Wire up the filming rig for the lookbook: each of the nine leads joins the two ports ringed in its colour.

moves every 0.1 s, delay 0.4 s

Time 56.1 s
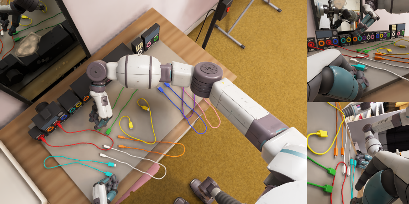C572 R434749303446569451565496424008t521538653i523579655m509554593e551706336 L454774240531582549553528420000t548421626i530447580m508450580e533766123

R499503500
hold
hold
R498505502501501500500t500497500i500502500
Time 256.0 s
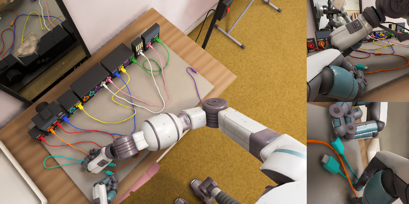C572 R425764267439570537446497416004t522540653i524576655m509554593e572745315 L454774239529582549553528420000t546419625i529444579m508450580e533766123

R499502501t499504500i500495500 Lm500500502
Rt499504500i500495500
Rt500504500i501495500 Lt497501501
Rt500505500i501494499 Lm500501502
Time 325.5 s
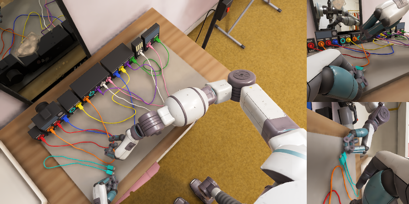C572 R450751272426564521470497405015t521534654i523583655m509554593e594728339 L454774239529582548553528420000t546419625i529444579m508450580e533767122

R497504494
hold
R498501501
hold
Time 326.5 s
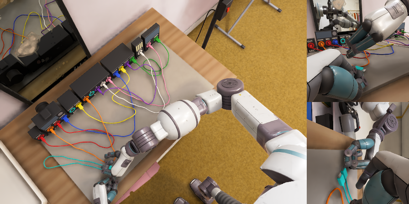C572 R447756260426565517475498403015t521534654i523583655m509554593e586732334 L454774239529582549553529420000t546419625i529444579m508450580e533767122

R498512501
R499507500 Lm499501502
R500502500
R504501502
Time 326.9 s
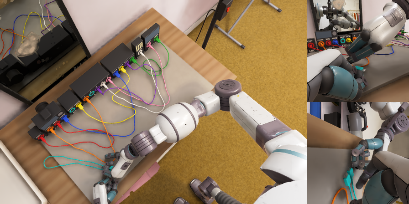C572 R447761259427564523476506403015t521534654i523583655m509554593e584734332 L454774239529582549553529420000t546419625i529444579m508450580e533767122

R508502503
R510502504
R511501504
R511501504 Lm500501502
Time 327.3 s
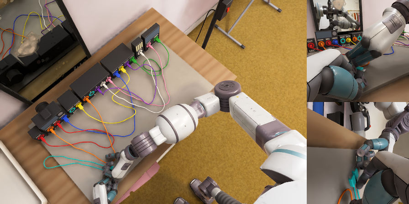C572 R447763260427564523476507403015t521534654i523583655m509554593e585734332 L454774239529582549553529420000t546419625i529444579m507450580e533767122

R511501504
R511501504
R511501504 Lt495499501
R511501504i500499500 Lm501501501
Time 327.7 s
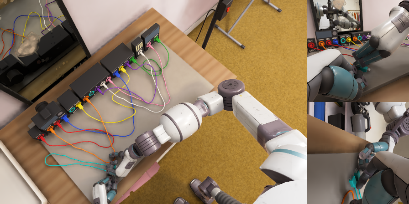C572 R452763261427564523476507403015t521534654i523583655m509554593e591733334 L453774239529583548553528420000t546419625i529444579m507450580e532767122

R510499504
R507494502
R504490498498500500500 Lt495500500m500501501
R507488492495500500500 Lt499503500i500500501
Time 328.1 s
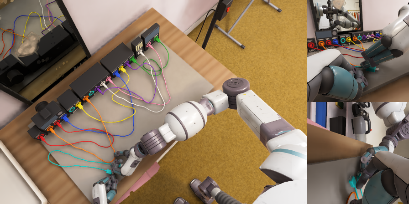C572 R458763263427564523476507403015t521534654i523583655m509554593e596733335 L453774240529583548552528420000t546419625i529444579m507450580e532767122

R510488488493500501500 Lt501504500
R510490488494500502500
R507493490496500501500
R502497495
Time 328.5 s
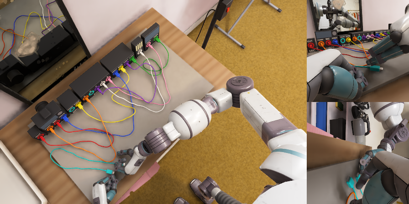C572 R461760262427565522475505403014t521534654i523583655m509554593e599732336 L453774240529583548552528420000t546419625i529444579m508450580e532767122

R499500499499500500500
R499501500 Lt499502502
hold
hold
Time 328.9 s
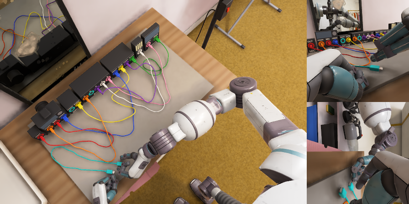C572 R465755258426565517475497403014t521534654i523583655m509554593e602733336 L453774240529583548552529420000t548420624i529444580m508450580e532767123

Lt498501503i500500501
R499500499
hold
Lt497502502i500500501m499502500
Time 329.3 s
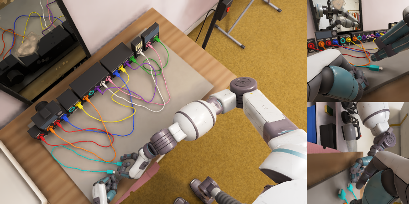C572 R465755258426565517475497403014t521534654i523583655m509554593e603733336 L453774240528583548552529420000t548420624i529444580m508450580e532767123

Lt497501502i500501501
hold
Lt496501502
Lt496501502
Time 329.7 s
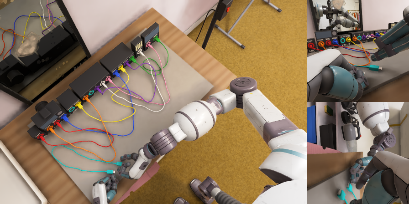C572 R465755257426565517475497403014t521534654i523583655m509554593e602733336 L453774240529583548552528420000t548420625i529444580m507450580e532767123

hold
Lm500503500
Lt495501502
hold
Lm501502500
Li500501501
hold
Lt494501502
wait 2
Lm500501500
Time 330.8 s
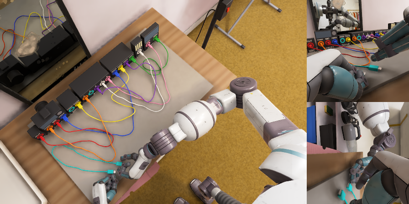C572 R465755257426565517475497403014t521534654i523583655m509554593e602733336 L453774240529583548552528420000t547420626i529445581m508451580e532767123

hold
R499501500500499500500
R497503500500497500500 Lt494502502
R495506501500494500500
R493510502500491500500
R491513504500489500500
R493514503500492500500 Lt493502502m500500501
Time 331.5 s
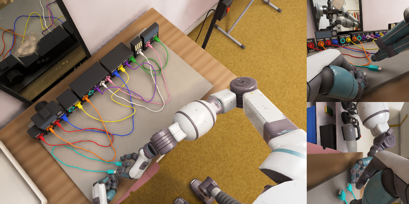C572 R465756257425565515477496403014t521534654i523583655m509554593e602732336 L453774240529583548552528420000t547419626i529445581m508451580e532767123

R496515502500496500500
R498515499
R499513500 Lt493503503
R499509499
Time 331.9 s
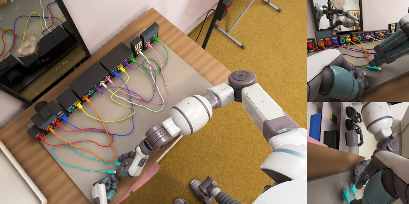C572 R462760258424564506490497401014t521534654i523583655m509554593e598725342 L453774240529583548553528420000t547419626i529445581m508451580e532767123

hold
Rt501499500
R499502500 Lt493504503
Ri500501500
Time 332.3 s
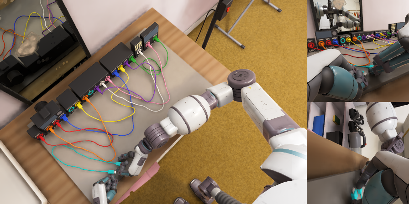C572 R462765258424564505491497400014t520534653i523583655m509554593e599725341 L453774240529583548553528420000t546419625i529445581m508450580e532767123

Rt502500500
Lt494504504
Li500500501
hold
Rt503499500 Lt494505505m499501501
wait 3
R497501500t502503500i501497500 Li500500501m500501501
R496501500t501505500i500495500
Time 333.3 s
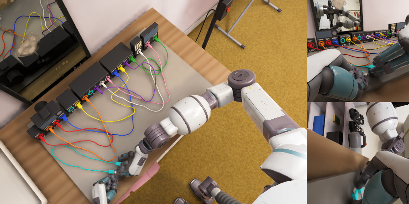C572 R462765258423564505491497400015t520533653i523583655m509554593e599725341 L453774240529583548553528420000t546419625i528445581m507450580e532767123

R496501500 Lt494506505
Rt500504500i500495500
Rt501504500i501494500 Lt494506506i500500501
Ri501494500
Rt500504500i501493499 Lm501501501
Rt500504500i501492499
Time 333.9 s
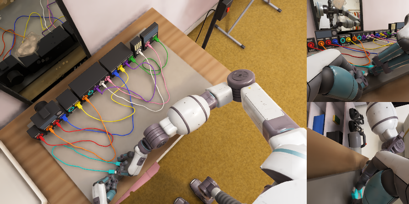C572 R461765258424564504491497400009t521537653i523579655m509554593e598725341 L453774240529583548553528420000t546419625i528444581m507450580e532767123

Rt501507498i502490497m500500499 Lt494507506i500500501
Rt502516495i503482494m500500496
Rt503523491i505476490
Ri504477491m500500496
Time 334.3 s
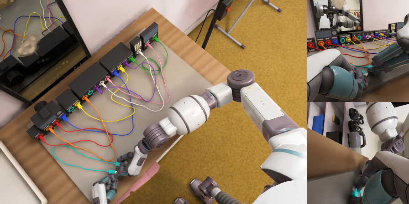C572 R461765258424564504491496400004t521540653i524575656m509554593e598725341 L453774240529583548553528420000t546419626i528444581m508450580e532767123

R500498501t503523492i504476490m500500496
R501494501500499499500t503522493m500500496 Lm500501501
R501487501500498500500t503520494i503479492m500500496
R502485501500498500500t503513497i501486496m500500496 Lt495508506
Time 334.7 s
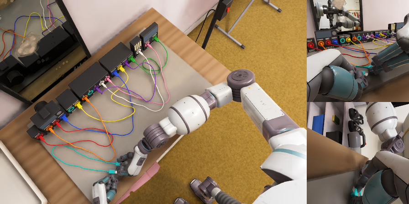C572 R461765258423564504491496400001t521542653i525573655m509554589e598725341 L453774240529582548553528420000t546419626i528444581m508450580e532767123

R502487501500498500500t504511497i501490497m500500496
R501490500m500500496 Li500500501
R500495500500499499500
R499499500t502511497m500501497 Lm499500501
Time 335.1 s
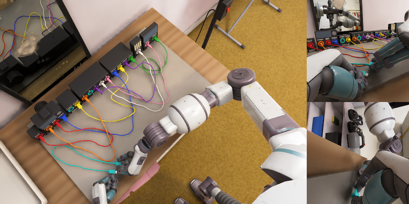C572 R462761258423564503493496400002t520541653i524573655m509554584e598722343 L453774240529582548553528420000t546419626i528444581m508451580e532767123

hold
hold
hold
hold
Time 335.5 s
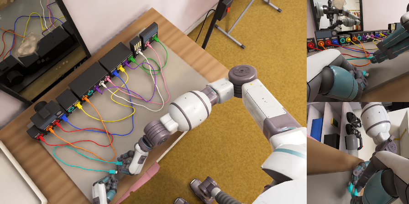C572 R463757259424565502495496400003t522541653i524573655m509554580e598720345 L453774240529582548553528420000t546419626i528444581m508451580e532767123

hold
Lm500500501
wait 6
Lt496508506
hold
hold
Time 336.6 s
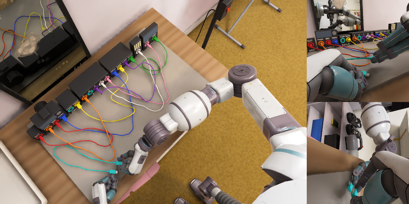C572 R463757258424565502495496400003t522541653i524573655m509555578e597720344 L453774240529582548553528420000t546419625i528444581m507450580e532767123

hold
hold
hold
Lm501501501
Lt496508505
hold
Lm500501501
hold
hold
hold
Lm500500501
hold
Lt497507505
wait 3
Lm499500501
Lt497506505
hold
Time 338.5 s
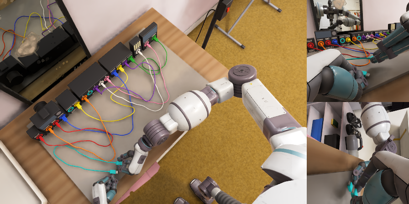C572 R463757258424565502495496400003t522541653i524573655m509555578e597720344 L453774240529583548553528420000t546419625i528444581m507450580e532767123

hold
hold
Lm500501501
hold
hold
Lt497505504
Li501500501
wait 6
Lt497504504
hold
hold
hold
hold
Lm500502501
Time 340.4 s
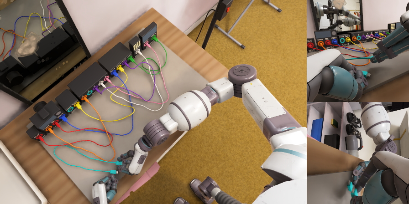C572 R463757258424565502495496400003t522541653i524573655m509555578e597720344 L453774240529583548553528420000t546419625i529444581m508450580e532767123

hold
hold
Lt497504503
hold
Rt502512497 Lm500501501
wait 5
Li500500501
hold
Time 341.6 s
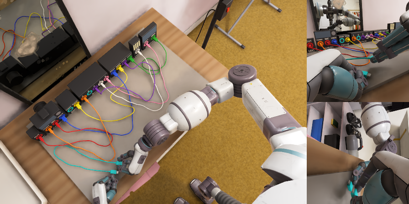C572 R463757258424565502495496400003t522541653i524573655m509555578e597720344 L453774240529583548553528420000t546419625i529444581m508450580e532767123

hold
Lm500500501
hold
hold
hold
Lm500501501
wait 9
Lm500502501
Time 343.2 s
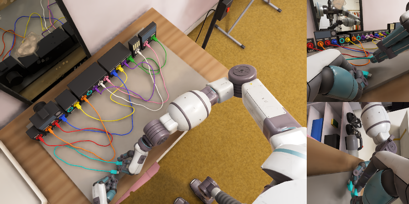C572 R463757258424565502495496400003t522541653i524573655m509555578e597720344 L453774240529583548553528420000t546419625i529444581m508450580e532767123

hold
hold
hold
hold
hold
Lm500501500
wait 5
Rt503512496i501490497
Lt497503503
Lm499501500
hold
hold
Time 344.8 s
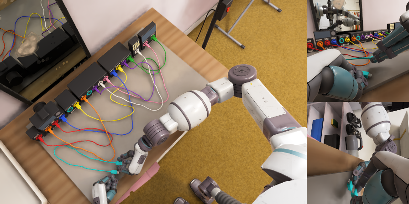C572 R463757258424565502495496400003t522541653i524573655m509555578e597720344 L453774240529583548553528420000t546419625i529444581m508450580e532767123

hold
hold
hold
hold
Lm500501501
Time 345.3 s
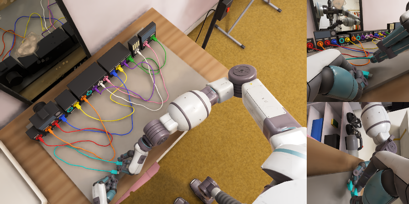C572 R463757258424565502495496400003t523541653i524574655m509555578e597720344 L453774240529583548553528420000t546419625i529444581m507450580e532767123

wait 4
Lm501501501
hold
hold
Rt501512497
hold
hold
Lt497504503m500501501
hold
hold
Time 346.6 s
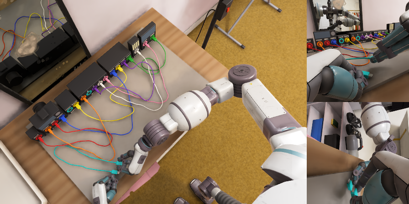C572 R463757258424565502495496400003t523541653i524574655m509555578e597720344 L453774240529583548552529420000t546419625i529443581m508450580e532767123

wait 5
R504498503 L501506498
R511496508500499499500 L501499498
R521493515500498498500 L501488499t497503503
R530492522500496497500t500513496i502488496 L500477500t500502500i500501501
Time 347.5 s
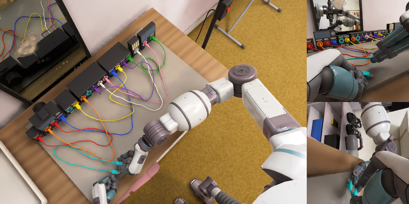C572 R463757258424565502495496400003t523541653i524574655m509555578e597720344 L453774240529583548553528420000t546419625i529443581m508450580e532767123

R539494531501493496500 L500471501t502500498m500499499e490500502
R543497540501490496500t501515495i503486495 L500471501t503499497e488501503
R546499545500488496500t502517495i503483495 L499472501i500501500e486500502
R546500546500487496500t502519494i503481494 L499474501t501500499e486500501
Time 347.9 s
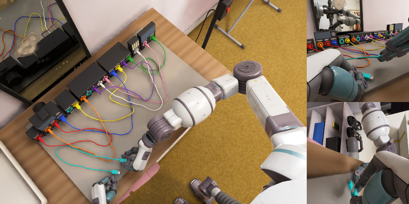C572 R472755264425567499498497400003t522541653i524574655m509555578e606714349 L453769240530582549553528420000t544423628i529444581m508451581e530767122

R546500546500487496500t503521493i503479493 L500479501t500499500i500501500e488500502
R546501547500486496500t503524492i503476491 L500486500
R546501548501486495500 L500493500i500501500
R545502548502487495500i504477491e528480499
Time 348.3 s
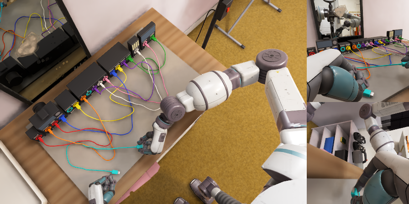C572 R491753282430570488514498401002t521542653i525574656m509555578e626701353 L453757240530582549553528420000t547422625i529445581m508450580e525767123

R544503548502488495500t504523492e524481499 L500501500t499498500
R543504549502488494500e519484499 Li500501500
R542505550502488494500e514486499 Lt499498499
R541504551503488494500e511486500
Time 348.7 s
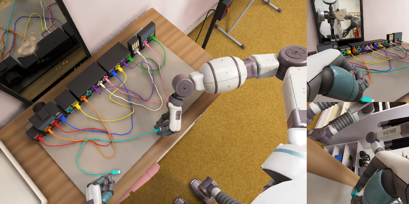C572 R512753301437574476533498406002t521542653i524573655m509555578e642693352 L453752240530582549553528420000t547422626i529446582m508450580e522767123

R540505552504488493500e507489500
R539507552504489493500e504491501
R538506551504489493500e502492501
R537507549504490493500e501494501
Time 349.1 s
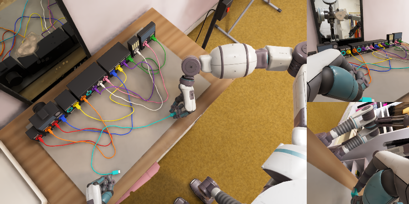C572 R530755322447579468549498413002t521542653i524573655m509555578e650686352 L453752240530582549553528420000t547422626i529446582m508450580e522767123

R532505544504491494500e500495501
R526506535504493495500e499497501
R519506525503495496500
R514508518502497497500
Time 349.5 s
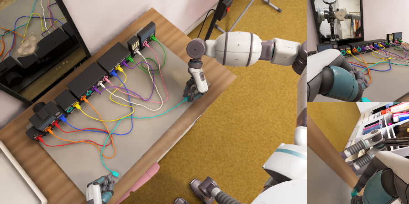C572 R548757343459584465562497421002t521542653i524573655m509555578e652683352 L453752240530582549553528420000t547422626i529446582m508450580e522767123

R510510514
R509510513t504517494i503483494m500501500
R509510512t503511497i501490497
R507509509
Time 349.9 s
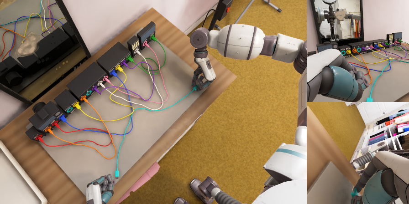C572 R557760355466587464567496426002t521542653i524573655m509555578e652682352 L453753240530582549553528420000t547422626i529446582m508450580e523766123

R504505505
Ri502489497
hold
hold
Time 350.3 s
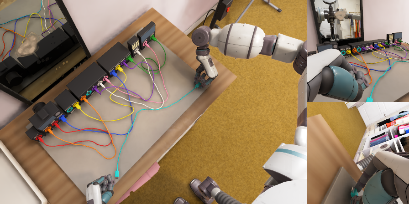C572 R561764360466587465568496426003t521541653i524574656m509556578e652683352 L453753240530582549553528420000t547422626i529446582m508450580e523766123

hold
hold
R501500500
hold
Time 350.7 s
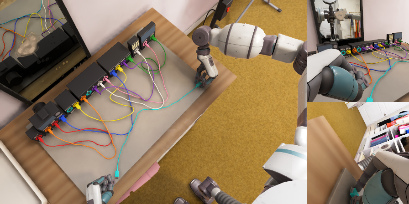C572 R561764360466587465568496426003t522542653i524574656m509556578e652683352 L453753240530582549553528420000t547422626i529446582m508450580e523766123

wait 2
R500501501500499500500t501505499i500494499
R500502501t499500500i500499500
R500502500500499500500t500499500i500501500
R500500500
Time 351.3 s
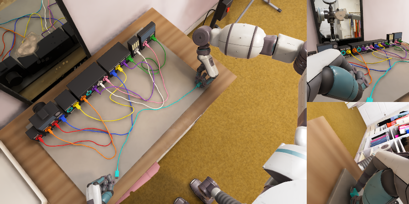C572 R561764360466587465568496426003t522542653i524574656m509556578e653683352 L453753240530582549553528420000t547422626i529446582m508450580e523766123

R500494500t501500500i500501500
R500487500t500499500i500502500
R501480500500501500500t500495499i499505499m500500501
R500478499501503499500t500491500i499509499m500501504
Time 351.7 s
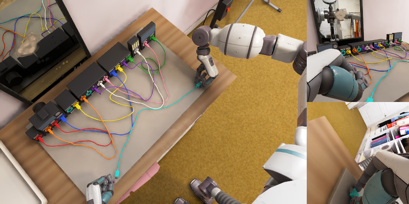C572 R561764360467587464569496427006t521539653i524575656m509556578e652683352 L453753240530582549553528420000t547422626i529446582m508450580e523766123

R499478499502507495500t500493500m500498508e505489501
R499479499503512492500i500504500m500498510e505488501
R498479499504518488500t500500501m500499506
R498477497505522486500t500501500i500499500m500501504
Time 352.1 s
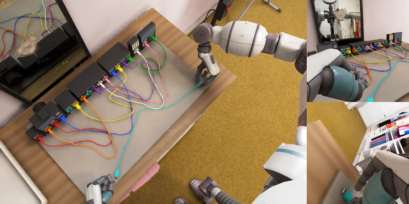C572 R561757360467588466567497426012t522535653i523580655m509556580e654681351 L453753240530582549553528420000t547422626i529446582m508450580e523766123

R498477497506524484500t500501500m500500503
R497476498506525484500m500500503
R496478498505526485500
R497481498503526486500m500500502
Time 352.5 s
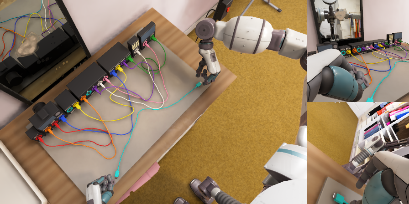C572 R561748360475595479546492411017t521532654i523584655m509555589e657676351 L453753240530582549553528420000t547422626i529446582m508450580e522767123

R498485499502527488500
R498489500501527490500e511490496
R499494500500528493500
R499496501499529495500
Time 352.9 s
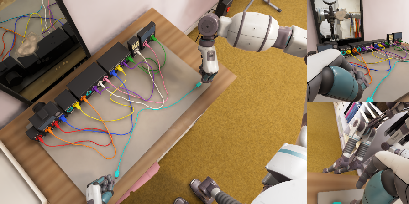C572 R560738360493600493507494400016t522533653i523584655m509555592e659672351 L453753240530582549553528420000t547422626i529446582m508450580e522767123

R500500501498530496500
R500500500499530498500
R501500500501530499500
R502500500503530501500
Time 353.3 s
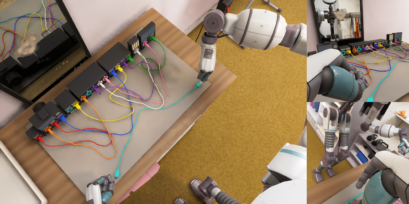C572 R560735360504600494465496406016t522533653i523584655m509555593e664669349 L453753240530582549553528420000t547422626i529446582m508450580e522767123

R501500499505530503500
R502500498507529504500
R502500498509528504500
R502500498510528505500
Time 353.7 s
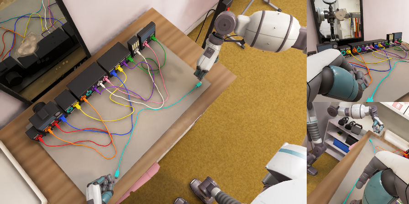C572 R560735360504600493428499431016t522533653i523584655m509555593e675665343 L453753240530582549553528420000t547422626i529446582m508450580e522767123

R501502497511526505500
R501503497512524504500
R499505497512522502500
R499508496512519500500
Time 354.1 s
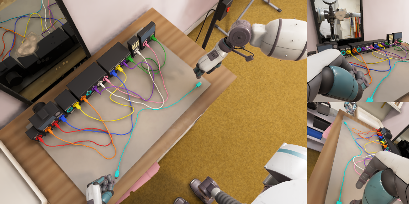C572 R560735360500600505405501468016t522533653i523584655m509555593e688657333 L453753240530582549553528420000t547422626i529446582m508450580e522767123

R498510497512517499500
R498512497514517498500
R498514497515517496500
R497515497516517495500
